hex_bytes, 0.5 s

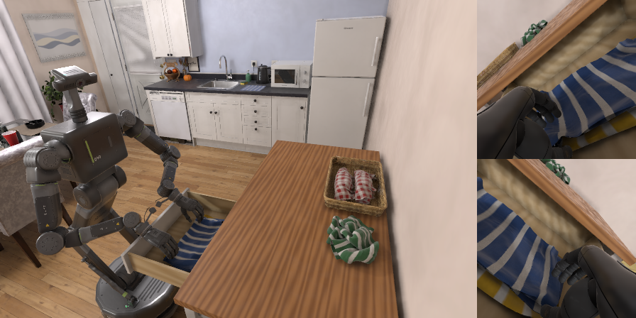R -361 908 829, 26 96 -11, 89 -28 -35, 44, tips 15 16 124, 21 76 125, 4 74 125, -13 78 122, -28 78 110. L -281 907 1029, 26 96 -10, -89 28 36, 45, tips 15 -17 124, 21 -76 125, 4 -76 125, -13 -74 122, -28 -76 110. Base. Camera 1674, -3 48 88, 100 6 0

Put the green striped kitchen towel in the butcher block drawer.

80B7B975380080080083A8008008008008008008008008008008008008028128057FE84B74D8008008008278008008008008008008008008008008008007FF7E77FB800800800
